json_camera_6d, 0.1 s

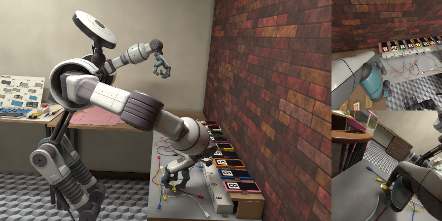R 35 363 1181, -16 95 25, -98 -14 -11, 2, tips 24 42 133, 27 72 136, 9 56 78. L -46 -246 1855, -38 89 -25, -88 -43 -21, 9, tips 24 -37 133, 26 -80 135, 9 -54 93. Base. Camera 707, 6 -96 -28
{"right": {"position": [0.035, 0.363, 1.181], "rotation": [0.074, 0.267, -0.961, -0.984, -0.136, -0.114], "gripper": 0.002, "thumb": [0.024, 0.042, 0.133], "index": [0.027, 0.072, 0.136], "middle": [0.009, 0.056, 0.078]}, "left": {"position": [-0.046, -0.246, 1.855], "rotation": [0.296, -0.139, -0.945, -0.876, -0.434, -0.211], "gripper": 0.009, "thumb": [0.024, -0.037, 0.133], "index": [0.026, -0.080, 0.135], "middle": [0.009, -0.054, 0.093]}, "base": [0.000, 0.000, 0.000]}

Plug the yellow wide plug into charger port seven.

{"right": {"position": [0.044, 0.331, 1.186], "rotation": [0.248, 0.287, -0.925, -0.956, -0.081, -0.281], "gripper": 0.000, "thumb": [0.027, 0.066, 0.120], "index": [0.032, 0.050, 0.121], "middle": [0.009, 0.056, 0.078]}, "left": {"position": [-0.046, -0.246, 1.855], "rotation": [0.296, -0.139, -0.945, -0.876, -0.434, -0.211], "gripper": 0.009, "thumb": [0.024, -0.037, 0.133], "index": [0.025, -0.080, 0.135], "middle": [0.009, -0.054, 0.093]}, "base": [0.000, 0.000, 0.000]}
